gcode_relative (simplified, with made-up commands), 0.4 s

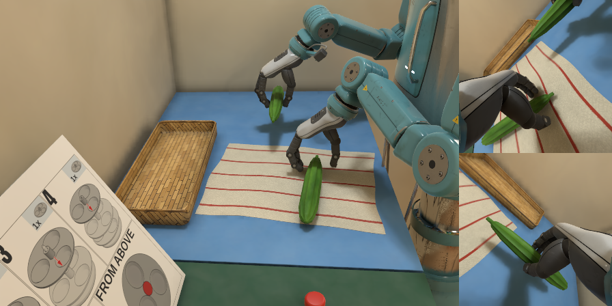R 398 -195 89, 0 0 -100, 100 0 0, 30, tips 15 23 124, 21 68 125, 4 69 125. L 295 1 25, -11 0 -99, -99 1 11, 58, tips 15 -11 124, 21 -84 125, 4 -84 125. Base. Camera 330 853 528, 16 -86 -49, -99 -16 -6

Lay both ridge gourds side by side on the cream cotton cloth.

T1 G91 G1 X0.0 Y0.0 Z0.0 A0.0 B0.0 C0.0 S15.9
T2 G91 G1 X0.0 Y0.0 Z22.8 A0.0 B0.0 C0.0 S57.6
